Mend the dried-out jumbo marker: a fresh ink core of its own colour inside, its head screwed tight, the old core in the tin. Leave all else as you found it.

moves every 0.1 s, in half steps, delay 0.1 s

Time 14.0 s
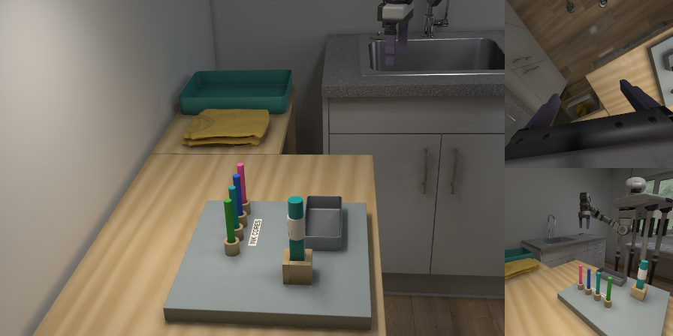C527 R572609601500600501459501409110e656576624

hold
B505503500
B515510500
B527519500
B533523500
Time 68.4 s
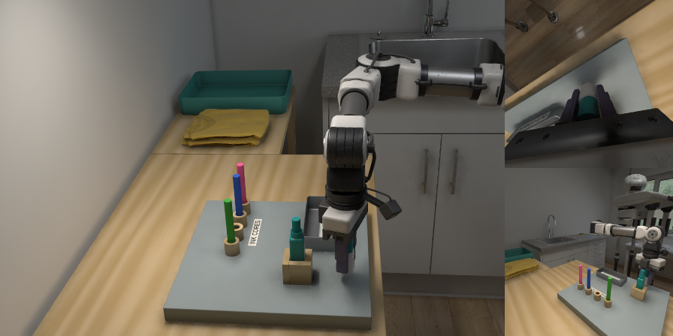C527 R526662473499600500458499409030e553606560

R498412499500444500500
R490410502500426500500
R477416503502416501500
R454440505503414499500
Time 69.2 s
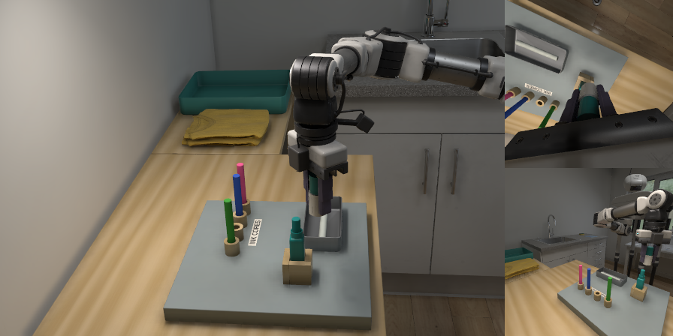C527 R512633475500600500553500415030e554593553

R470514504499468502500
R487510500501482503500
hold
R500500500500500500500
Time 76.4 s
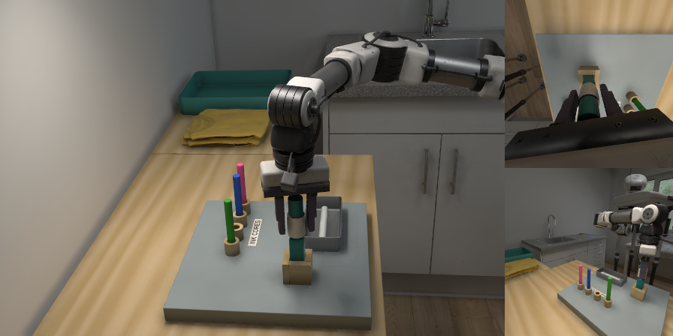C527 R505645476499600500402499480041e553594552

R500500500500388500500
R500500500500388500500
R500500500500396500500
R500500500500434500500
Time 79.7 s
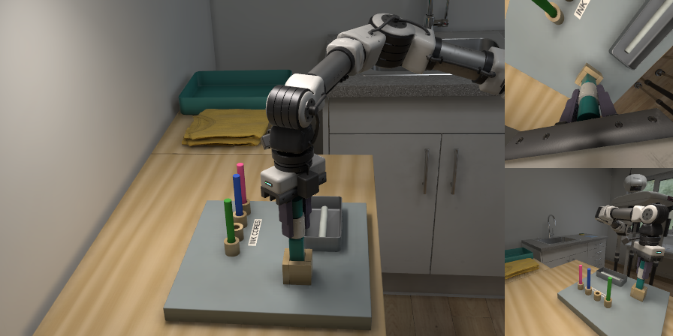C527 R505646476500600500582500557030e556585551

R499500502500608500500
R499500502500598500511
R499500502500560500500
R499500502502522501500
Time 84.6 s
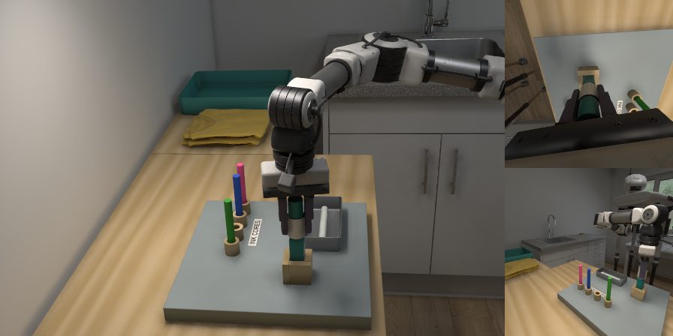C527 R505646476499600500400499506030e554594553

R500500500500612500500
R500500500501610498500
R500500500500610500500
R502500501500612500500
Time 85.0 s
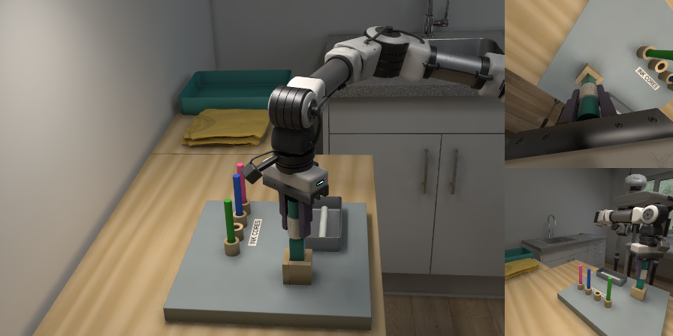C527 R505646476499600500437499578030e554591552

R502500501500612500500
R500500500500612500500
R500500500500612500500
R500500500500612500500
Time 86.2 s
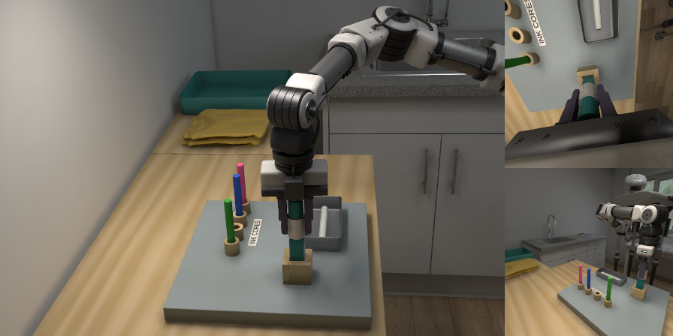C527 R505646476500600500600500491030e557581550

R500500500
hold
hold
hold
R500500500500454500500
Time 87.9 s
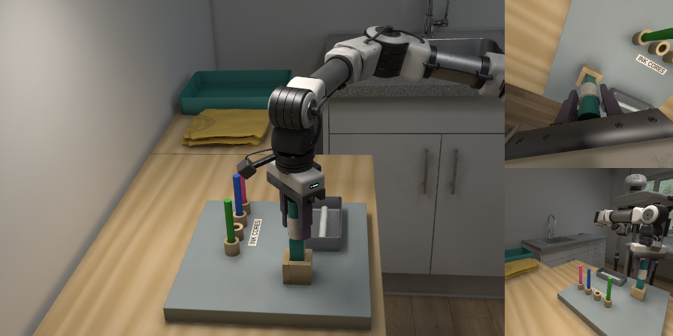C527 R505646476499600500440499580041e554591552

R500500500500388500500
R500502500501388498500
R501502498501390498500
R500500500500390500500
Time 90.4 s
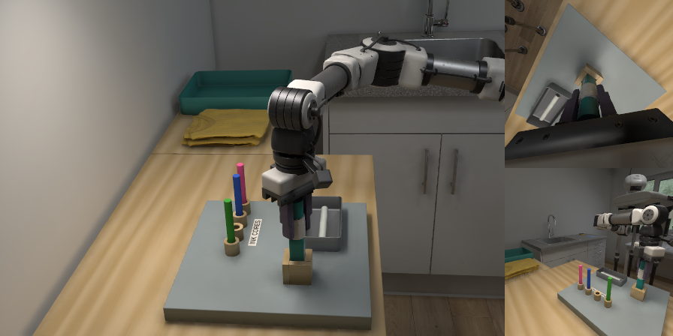C527 R505646476499600500419499441030e553596553

R500500500500612500500
R502500501500612500500
R502500501500612500500
R502500501500612500500
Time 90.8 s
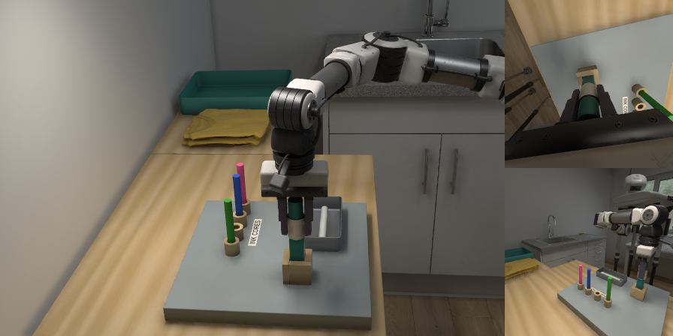C527 R505646476499600500402499520030e554593553

R502500501500612500500
R500500500501612498500
R500500500501612498500
R502500501500612500500e501494498
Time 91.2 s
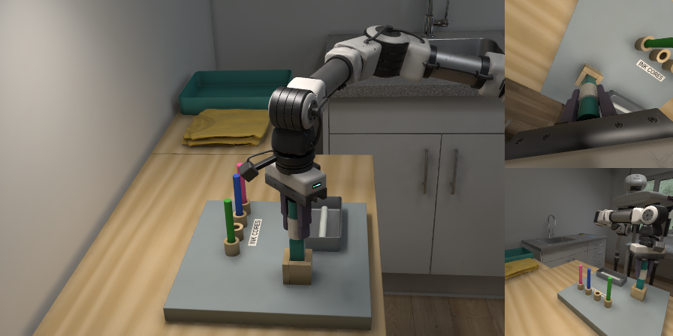C527 R505646476499600500450500586030e554591552

R502500501500610500500
R502500501500610500500
R501500498500612500500
R500500500500612500500
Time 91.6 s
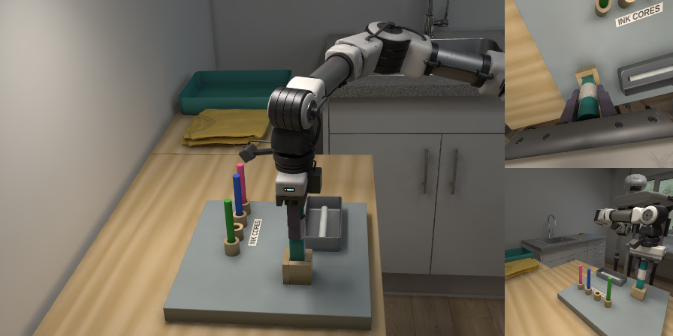C527 R505646476499600500530500595030e555588552

R500500500500612500500
R500500500500612500500
R500500500500608500500
R500500500500598500500
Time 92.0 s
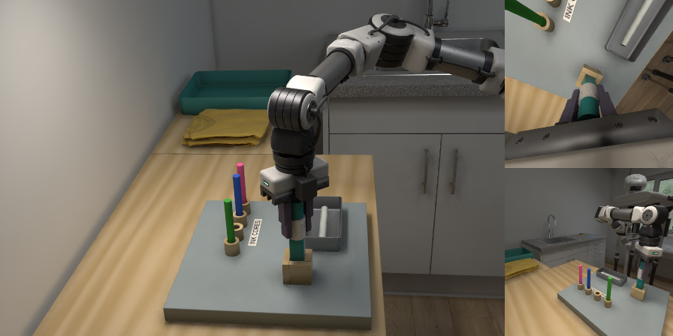C527 R505647476499600500591501542030e556585551

R500500500500564500500
hold
hold
hold
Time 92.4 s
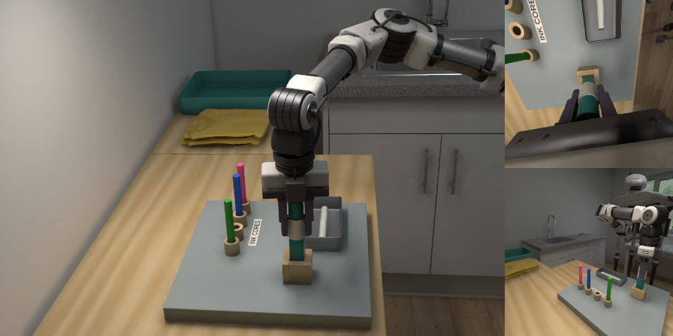C527 R505647476499600500600501498030e556582550

R501500503500504500530
hold
hold
hold
hold
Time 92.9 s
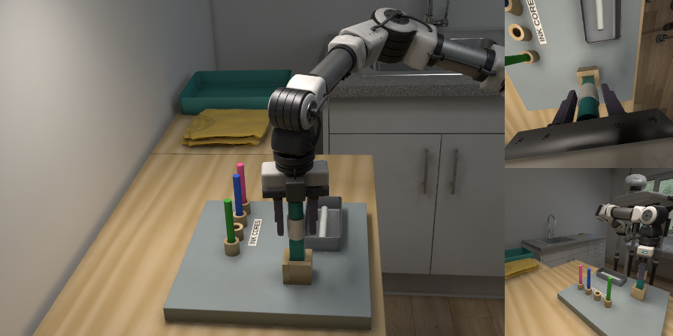C527 R505647476499600500600501497053e557582551

hold
R500490500500500500520
R498472499
R498448499
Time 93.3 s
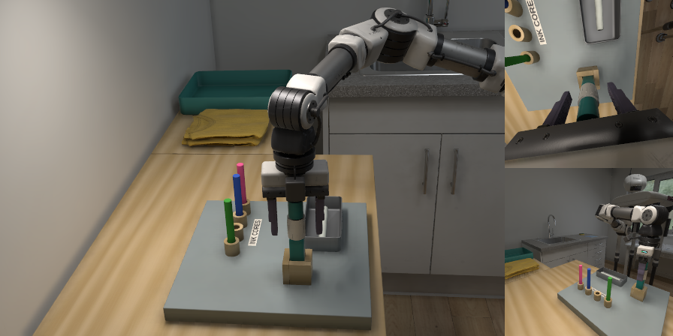C527 R505646476499600500600501496074e557582551

R500424500e505482494
R502414501e504486495
R505418502
R521434507
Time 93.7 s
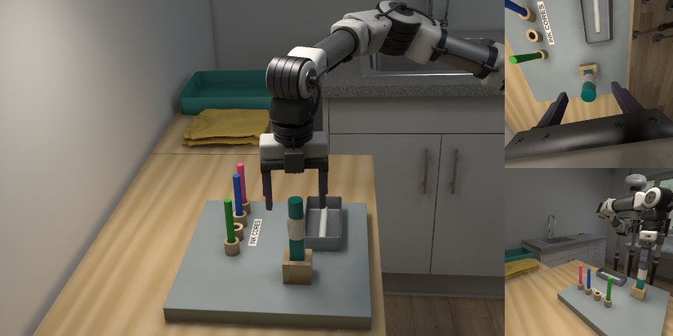C527 R505631476499600500600501496080e558578550

R543454513
R554474516501500498500e510494540
R545486516e503508537
R528494511e504506526
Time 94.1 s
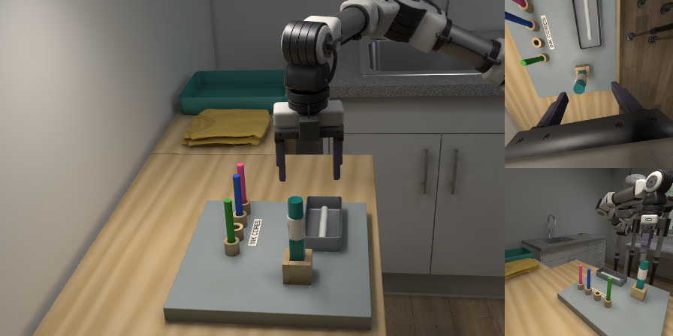C527 R513620479499600500600501497080e561573555

R514498504
hold
hold
hold
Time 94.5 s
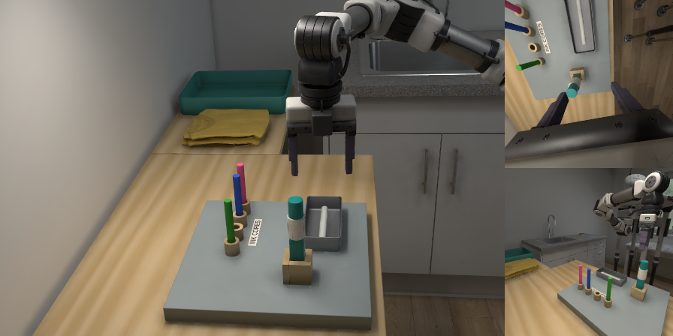C527 R517619480500600500600501496080e561574558

hold
hold
hold
hold
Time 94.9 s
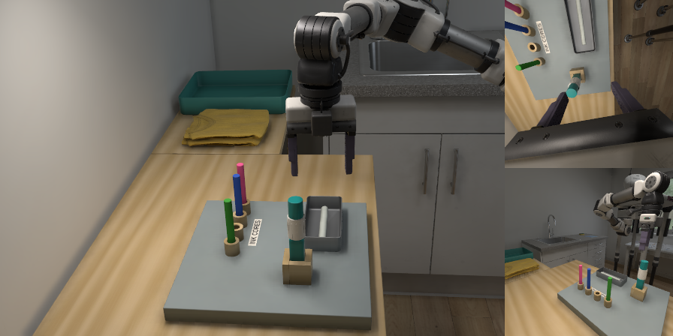C527 R517620480500600500600500496080e561574558

hold
hold
hold
hold
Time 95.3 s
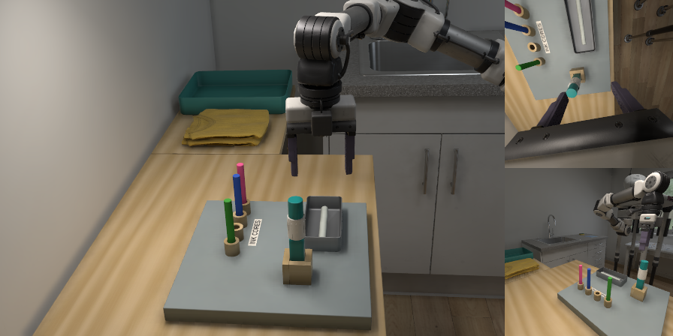C527 R517620480500600500600500496080e561574558

done
